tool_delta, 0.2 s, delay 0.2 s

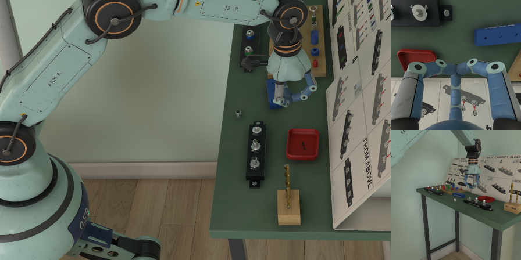R 88 893 965, 1 100 0, 60 -1 80, 1, tips 0 -7 132, 8 5 133, -8 4 133. Camera 958, -11 70 71, 99 15 0

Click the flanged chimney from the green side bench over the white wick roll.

R531431497500500500499t500506496i490494492m510495492
